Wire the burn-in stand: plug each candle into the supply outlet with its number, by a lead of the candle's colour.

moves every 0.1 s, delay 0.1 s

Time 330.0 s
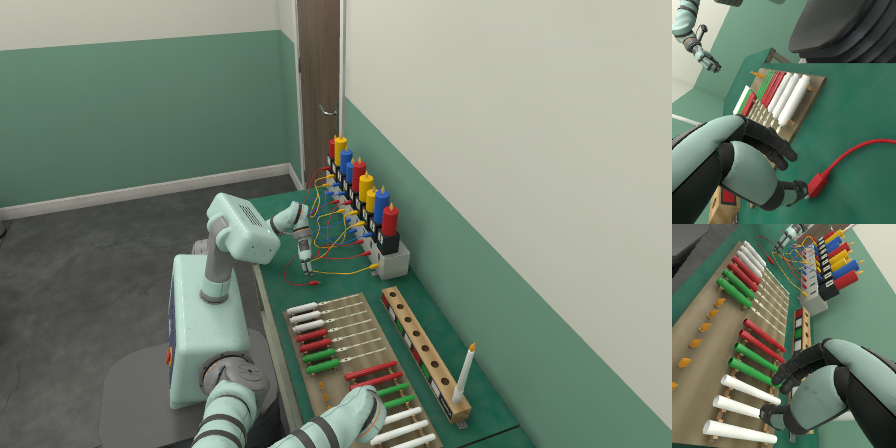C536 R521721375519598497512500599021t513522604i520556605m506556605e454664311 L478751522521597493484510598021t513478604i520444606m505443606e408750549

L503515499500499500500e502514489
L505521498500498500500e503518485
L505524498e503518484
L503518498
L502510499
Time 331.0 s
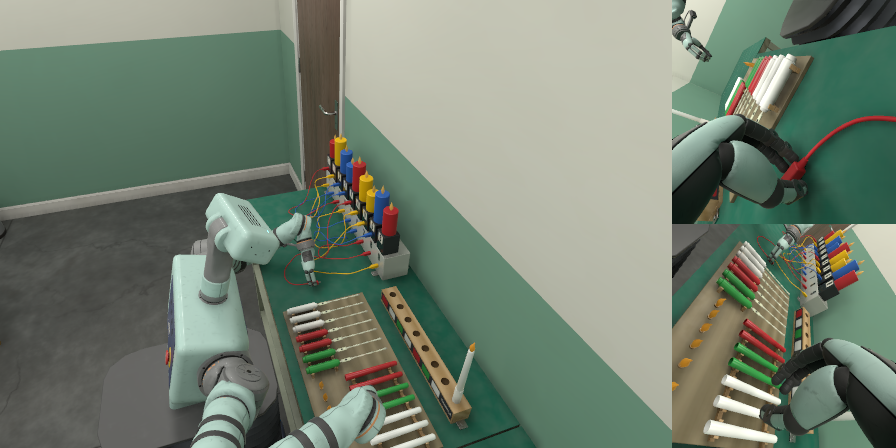C536 R521721375519598498512500599021t513522604i520556605m506556605e454664311 L481762521521598495482510598016t513476605i520448606m505447606e409758542

Lt500494498i500503499m500503499
Lt501486496i499506498m500506497
L500501499t502481494i498509497m500508496
L499498499t503478491i498511496m499510495
L499493499t503477491i498511496m499511495
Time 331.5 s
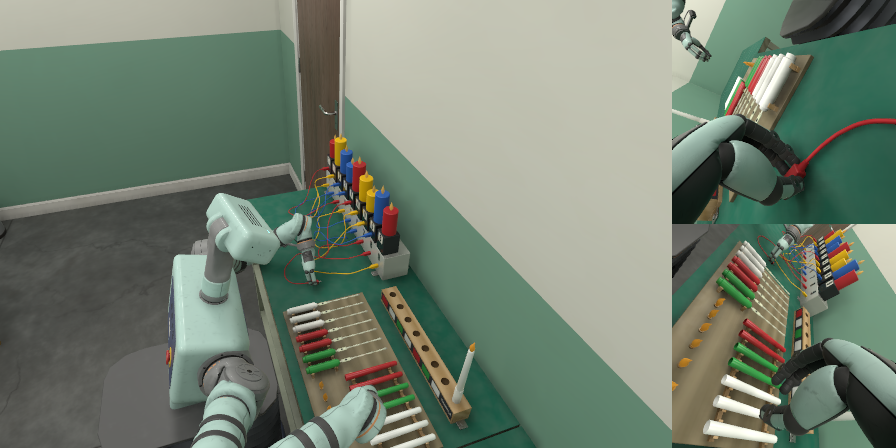C536 R521721375519598497512500599021t513522604i520556605m506556605e454665311 L481762521521598494482510598007t512471604i520452605m505451605e409758542

L501482500500499500500t503481493i498510496m499509496
L505474501t502487495i498507497m500507497
L515471503501499500500t502488496i499506498m500505498e523482514
L525471505501498500500t502490497i499505498e532481513
L533472506502496500500m500504498e537479511
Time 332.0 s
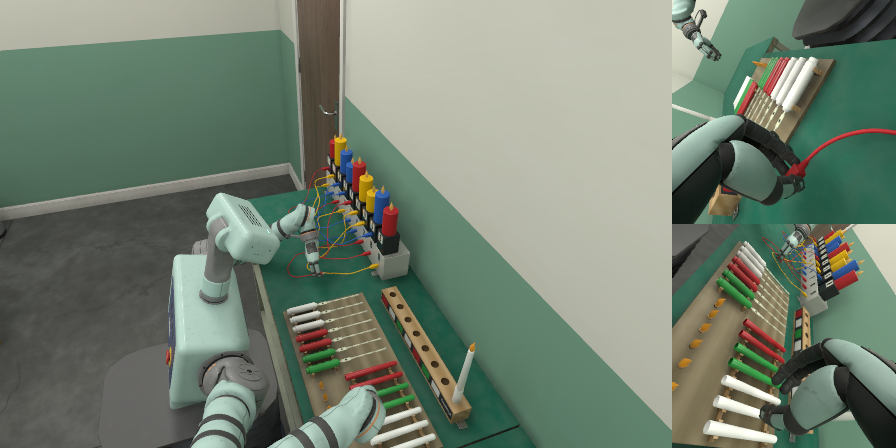C536 R521721375519598497512500599021t513522604i520556605m506556605e454664311 L486751522521598496480508598007t512472604i520452605m505451605e414751548

L537473507503496500500i499506498m500505498e540478508
L540474508503496500500t501488496e542477504
L542476509503496500500t501487496e542478500
L542477508503495500500e542478496
L542478508503495500500t502488496e541478493
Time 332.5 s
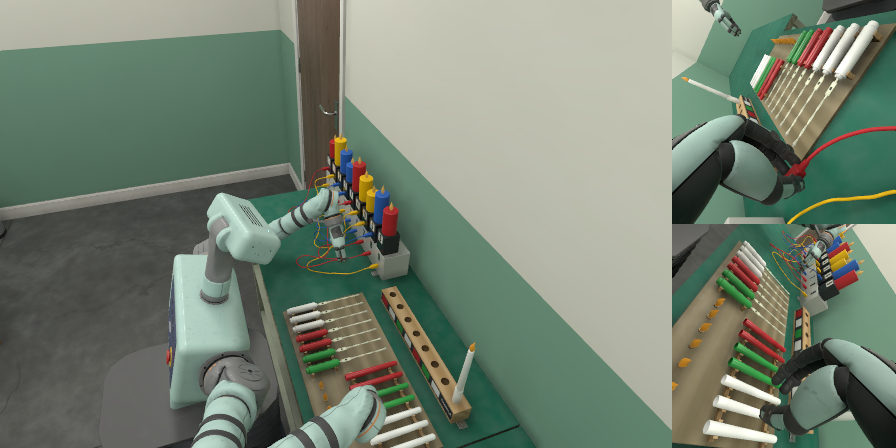C536 R521721375519598497512500599021t513522604i520556605m506556605e454664311 L511737527519598502472503596007t512472604i520452605m505451605e440736551

L538483508503496500500e537481490
L533489507
L522494506501499499500t501489497
L512498504
L505499501
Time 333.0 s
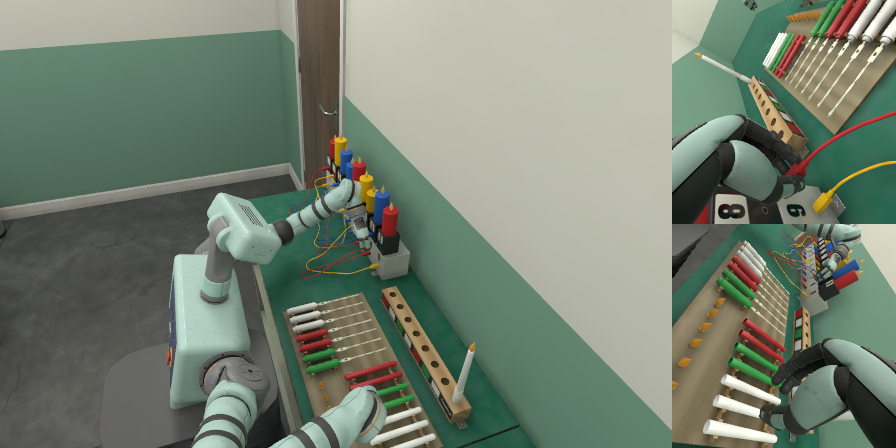C536 R521721375519598497512500599021t513522604i520556605m506556605e454664311 L526732530518598506468500595007t512472604i520452605m505451605e453729547

Lt501493498i499504499m500503499
L499499500
Lt501494498i499503499
Lt501495499m500502499
L503498501500499500500
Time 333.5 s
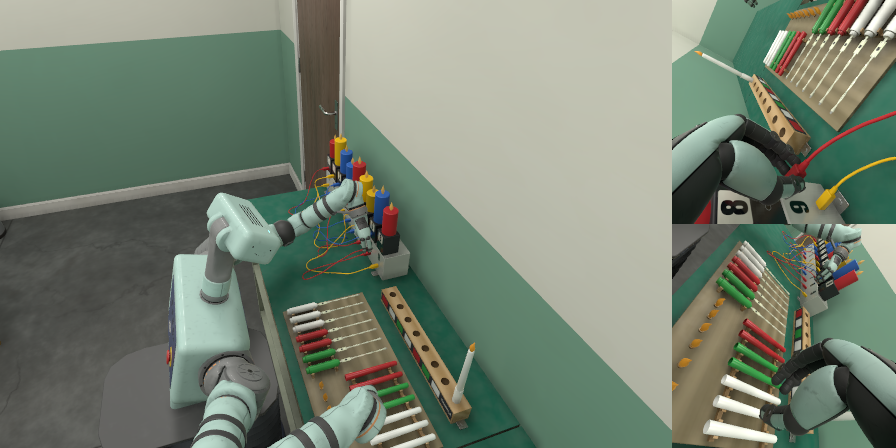C536 R521721375519598498512500599021t513522604i520556605m506556605e453664311 L527732530519598506468500595008t512472605i520452605m506451605e454729547

L508498502500498500500
L510498502500498500500t501494498
L509499502500498500500
L507498502
L505498502t501493498i499504499m499503499
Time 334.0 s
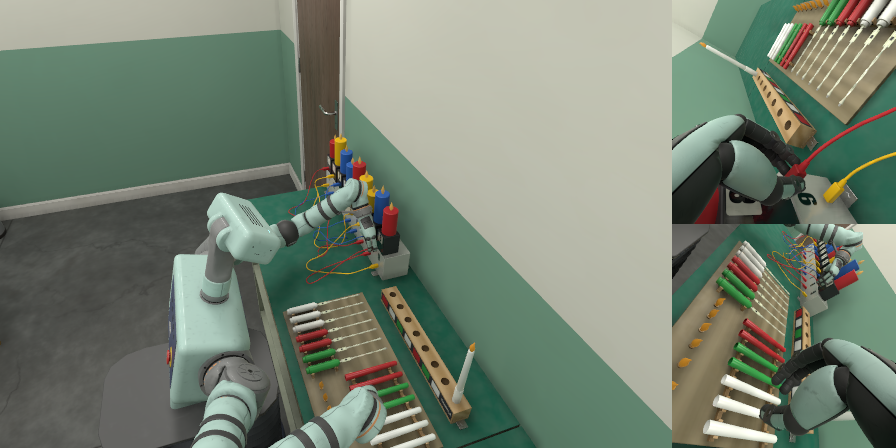C536 R521721375519598498512500599021t513522604i520556605m506556605e454664311 L531732532518598506465500594008t512473604i520452605m506451605e457727545

L503499501t502487497i499506498m499505498
L503499501t502483494i498509496m499508496
L503498502500502500500t502483494
L502498502501504500500t501482493i498510496m500508496
L502499502500503500500t501480492i498512495m500509496
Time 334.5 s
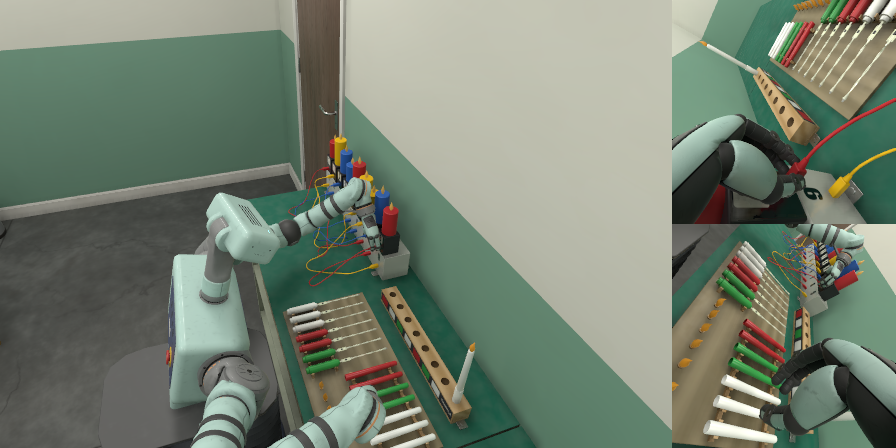C536 R521721375519598498512500599021t513522604i520556605m506556605e454664311 L534732532518598506468500595007t514471604i520452605m505452605e460725544

Lt501478491i497513495m499510496
Lt500477490i497514494m499511495
hold
hold
L502499502501503499500t502467482i495519491m498516491
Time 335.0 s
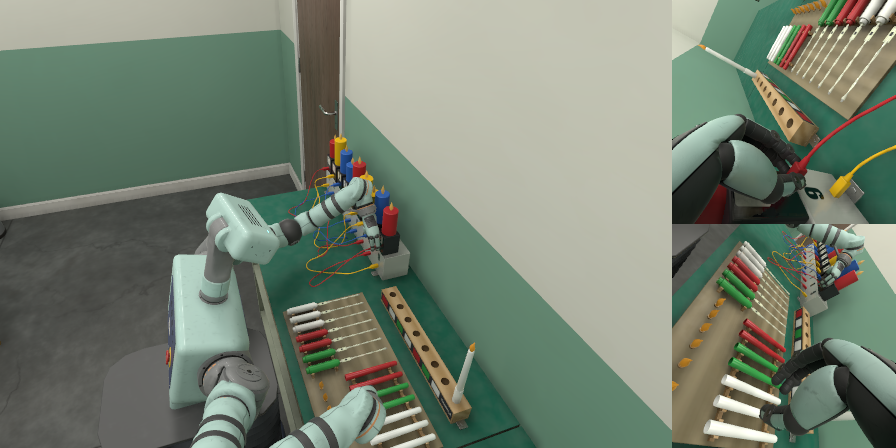C536 R521721375519598498512500599021t513522604i520556605m506556605e454664311 L534732532518598505469500595006t514471604i521452605m507452605e460725543

L503499504501506498500t504461475i494522488m497519488
L503499504501506497500t504460474i493523488m497520488
L504500504501504495500
L506501504501503495500t503461475i494524487
L507501504501502497500t504460473i493523488m497521487
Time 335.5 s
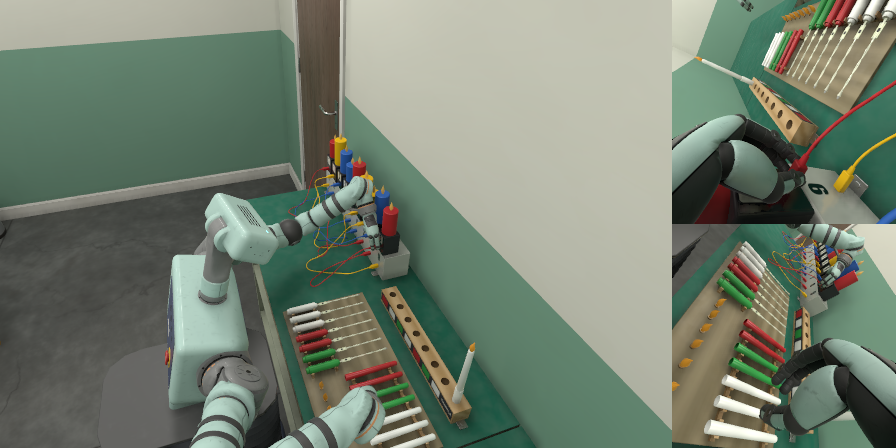C536 R521721375519598498512500599021t513522604i520556605m506556605e454664311 L535732533524597505477500597005t516469604i522451606m507452605e461725543

hold
hold
hold
L500499502
L497498500
L497498500
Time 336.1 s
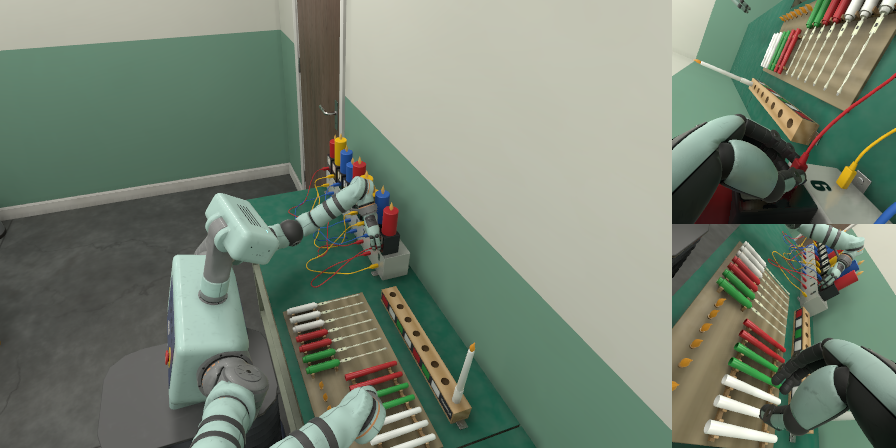C536 R521721375519598498512500599021t513522604i520556605m506556605e454664311 L536732533525597505479500598005t517469604i522451606m506452605e462725542

hold
hold
Lt502469483i495519492m498516491
Lt500488496i498507498m499506497
Lt500501500i501500500m499500500
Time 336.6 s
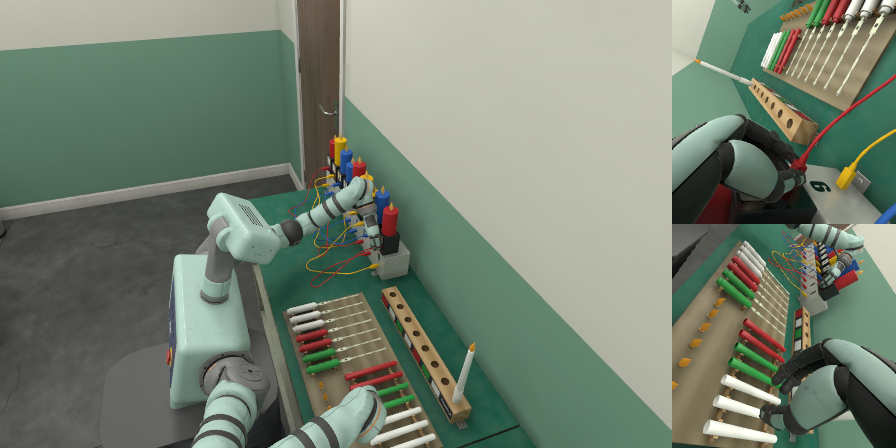C536 R521721375519598498512500599021t513522604i520556605m506556605e454664311 L535732533525597505478500598005t516469604i519450606m507451605e461725543

Lt500501500i502499500m499499500
Lt500501500i501498500m500499500
Lt500502499i500498499m500498499
L498499500t500505499i500495499m500495499
Lt498505500i499495499m500494499
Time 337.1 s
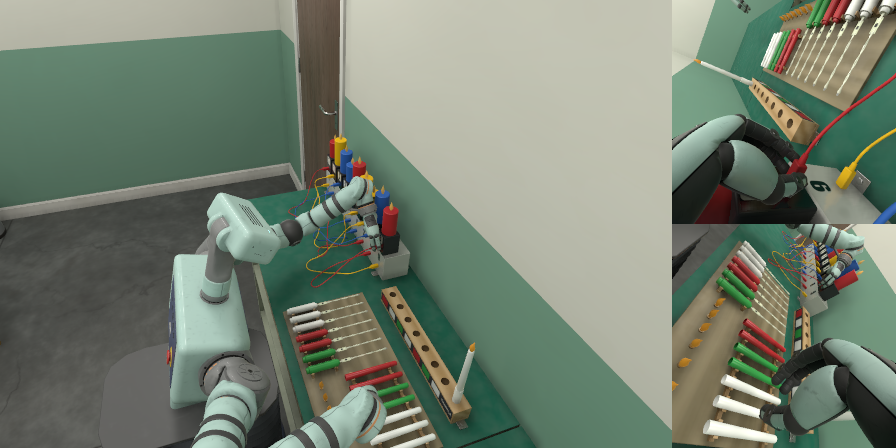C536 R521721375519598498512500599021t513522604i520556605m506556605e453664311 L535732534525597506478500598011t516472604i521447606m506448606e461725543

Li499497500m500497500
Lt497502501i499500500
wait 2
L499498500t499501500m500499500
L498495500
L495490499
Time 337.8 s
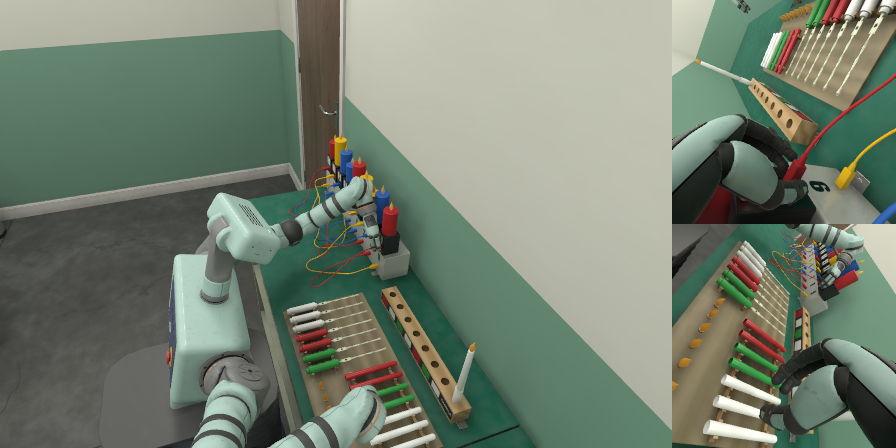C536 R521721375519598498512500599021t513522604i520556605m506556605e453664311 L535732534525597505478500598020t513477604i520444605m506444605e461725543

L488482497e498495504
L481475494t500503500i500497500m500498500
L471472491t500508500i500491500m500492500
L463472488t500509500i500490500m500491500
L458473486i500493500
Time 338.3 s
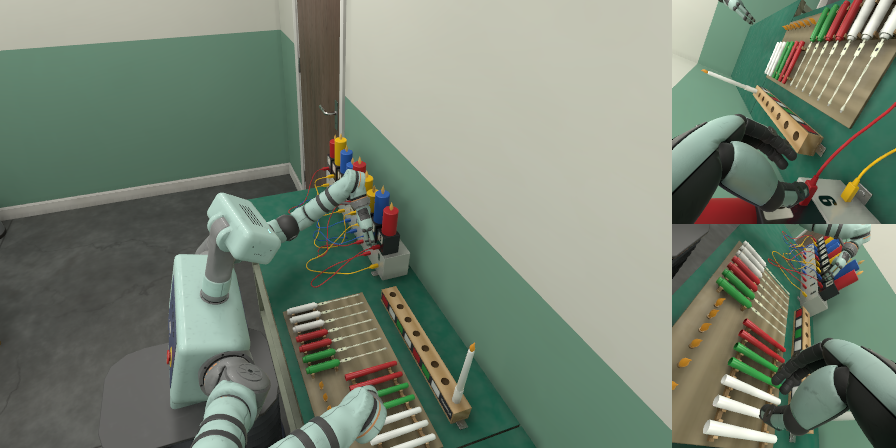C536 R521721375519598498512500599021t513522604i520556605m506556605e453664311 L527722531526596506478500598026t513480604i520441605m506441605e456722548

L456473486e475489518
L457474486e476488515
L460476486e478486513
L469481489
L480487493
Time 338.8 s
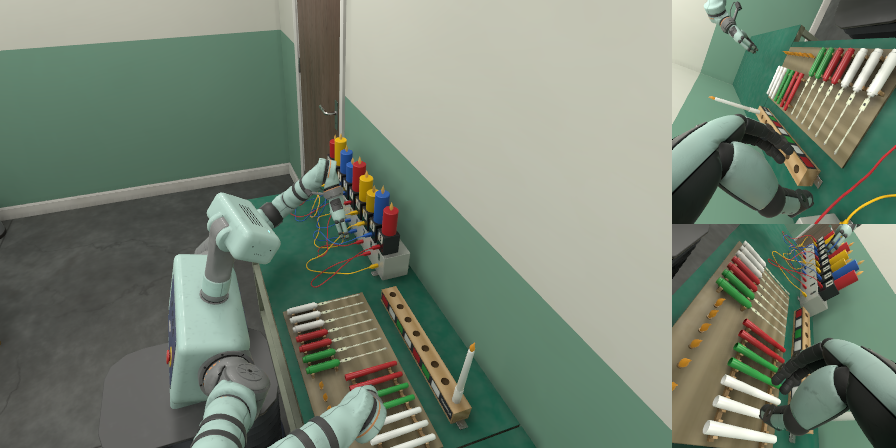C536 R521721375519598498512500599021t513522604i520556605m506556605e454664311 L505708524526596506478500598040t512487604i520434605m506434605e442716557

L490493497
hold
hold
hold
hold
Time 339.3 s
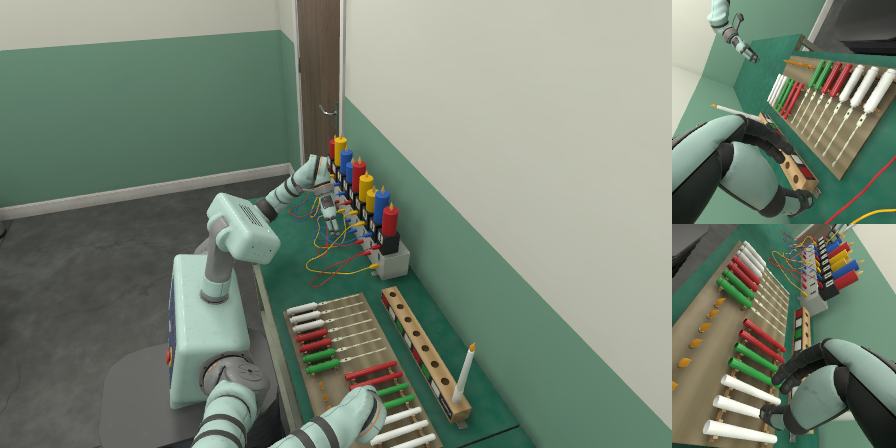C536 R521721375519598497512500599021t513522604i520556605m506556605e454664311 L500705522525597506478500598040t512487604i520434605m506434605e438713559

hold
hold
hold
hold
hold
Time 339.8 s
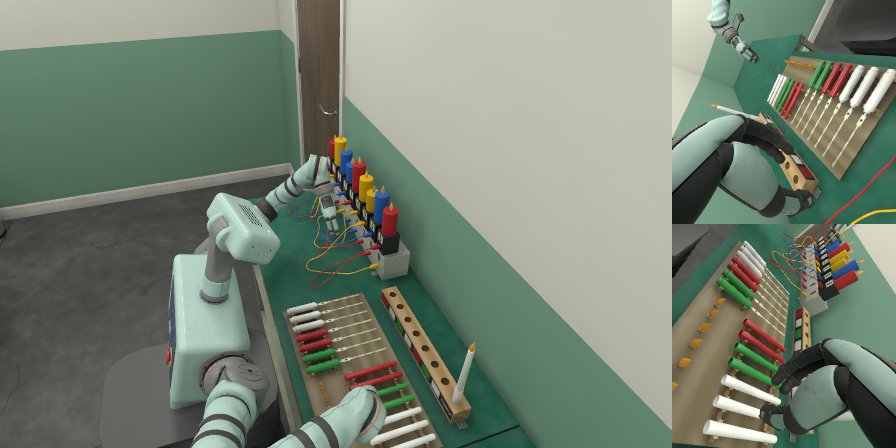C536 R521721375519598498512500599021t513522604i520556605m506556605e454664311 L500705522525597505478500598040t512487604i520434605m506434605e438713559

hold
hold
hold
hold
hold
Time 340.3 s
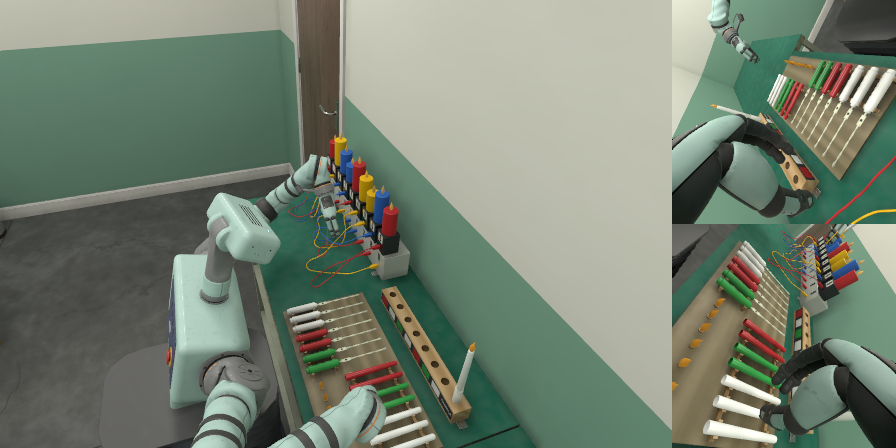C536 R521721375519598497512500599021t513522604i520556605m506556605e454664311 L500705522525597505478500598040t512487604i520434605m506434605e438713559

done
